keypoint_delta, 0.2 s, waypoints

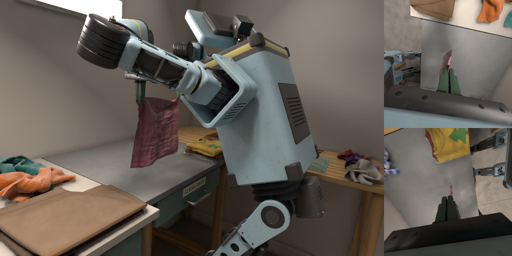R -45 88 1092, 1 100 0, 81 -1 -58, 2. L -182 88 890, 0 100 0, -82 0 58, 2. Base. Camera 1192, 1 19 98, 100 -7 0

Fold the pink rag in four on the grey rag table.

R501513483497500504504500499 L500513486496500502503500496 B500500500
